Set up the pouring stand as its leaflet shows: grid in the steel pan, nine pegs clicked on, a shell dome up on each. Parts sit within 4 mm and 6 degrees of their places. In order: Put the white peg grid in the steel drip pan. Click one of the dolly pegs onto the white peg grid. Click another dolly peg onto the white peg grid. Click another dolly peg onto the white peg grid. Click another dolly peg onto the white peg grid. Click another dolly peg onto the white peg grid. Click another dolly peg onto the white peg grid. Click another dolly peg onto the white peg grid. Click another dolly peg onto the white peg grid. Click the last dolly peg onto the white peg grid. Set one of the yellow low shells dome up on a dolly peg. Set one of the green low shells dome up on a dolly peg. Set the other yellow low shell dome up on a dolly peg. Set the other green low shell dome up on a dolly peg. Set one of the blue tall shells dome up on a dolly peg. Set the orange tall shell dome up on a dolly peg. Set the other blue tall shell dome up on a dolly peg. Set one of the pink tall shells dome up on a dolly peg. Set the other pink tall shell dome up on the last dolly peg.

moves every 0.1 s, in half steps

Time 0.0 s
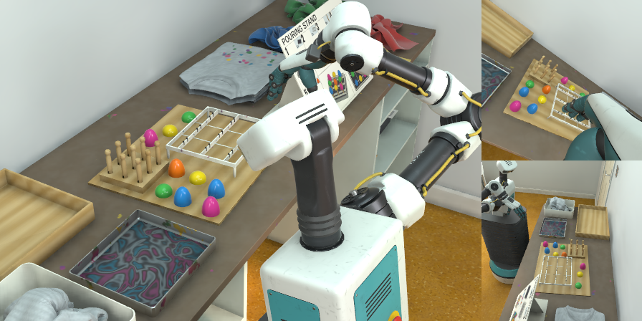C533 R528671568500600500419500559096t515488623i521606624m504606625r487607622l472604602e615667545

R497494497
E490500
E465501
E434502
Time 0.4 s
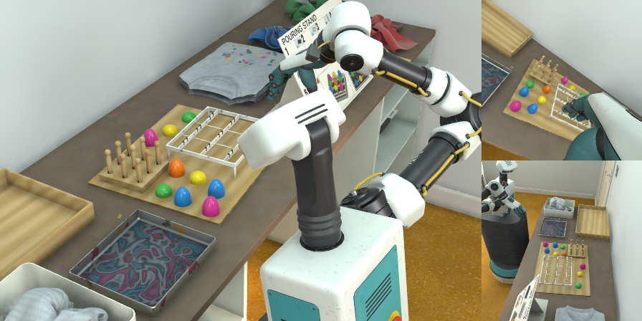C533 R528671568500600500419500559096t515488623i521606624m504606625r487607622l472604602e615667546

E411503
E409502
E430502
hold
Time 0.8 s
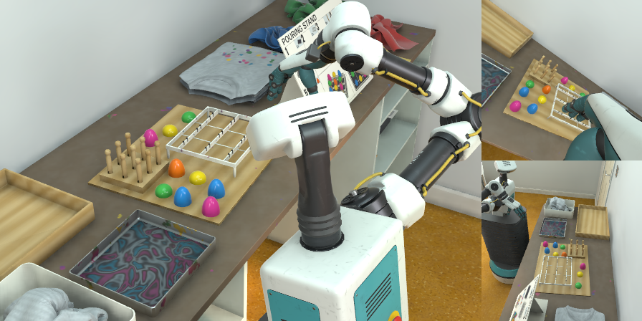C533 R528671568500600500419500559096t515488623i521606624m504606625r487607622l472604602e615667546

hold
hold
hold
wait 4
Ri501500500r500492501l500499501
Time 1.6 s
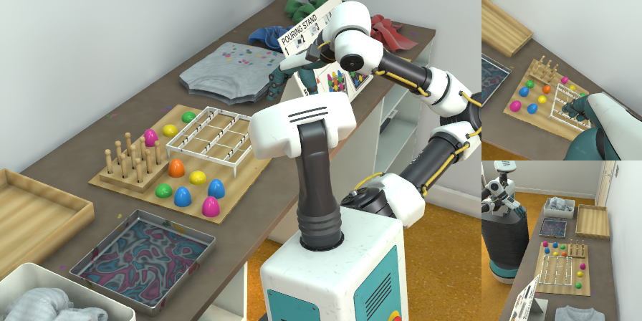C533 R528671568500600500419500559096t515488623i521606624m504606625r487606622l472604602e615667546

Ri502500500m501500500r500462496l502480507
Rm502500500r502437471l505448498
Rm502500500r502447450l507438471
Ri501500500r502474452l505459452
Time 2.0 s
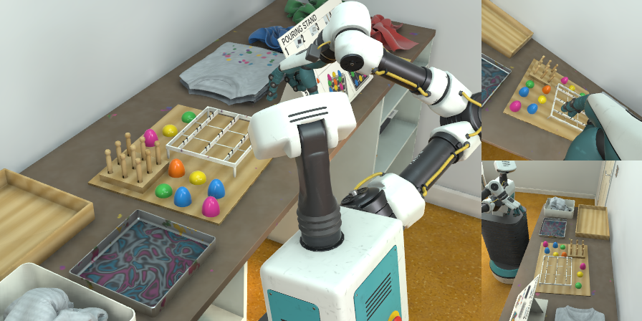C533 R528671568500600500419500559096t515488623i523606624m506606625r489541583l478542589e615667546

Rr501496473l502487464
Rl500500483
hold
R499490496r500500499l500501497e499502504
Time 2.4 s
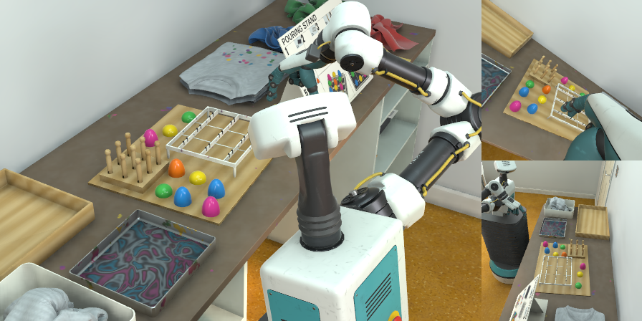C533 R528671568500600500419500559096t515488623i524605624m506606625r490540567l478538561e615667546

R500480494r500500499l501500498e502488499
R500464494502500501500l501500499e508466492
R500450494e512442485
R500438494e519410466
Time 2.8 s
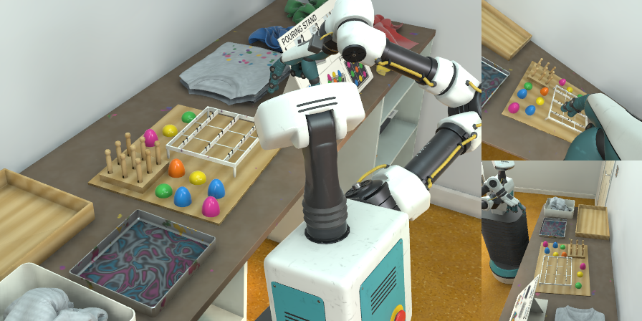C533 R529665567500600500419499559096t515488623i524605624m506606625r490540566l479539560e617660543

R497430495e523380446
R497430497e518382449
R495438497e509416475
R494444498499500502500e505434489
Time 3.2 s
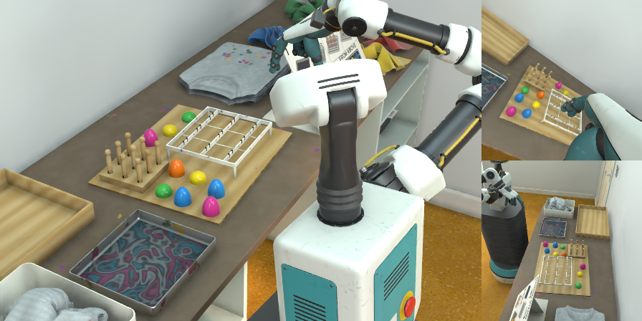C533 R529652567500600500419500559096t515488623i524605624m506606625r490540566l479539560e621636532

R494450500e505446497
R496452499e503446497
R497452497e503446497
R495452497e503446495
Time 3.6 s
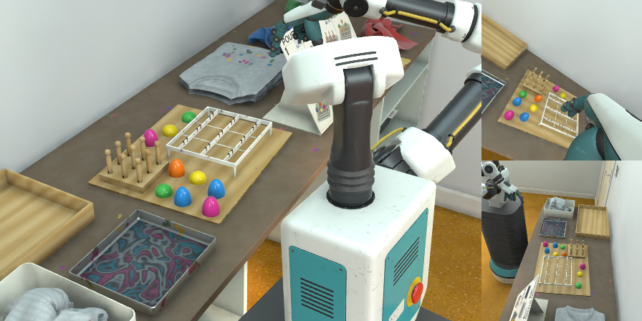C533 R529644567499600500419499559096t515488623i524605624m506606625r490540566l479539560e622623530

R494454498e502448499
R494454498e502450501
R496454499e501448498
R496456499e500452500
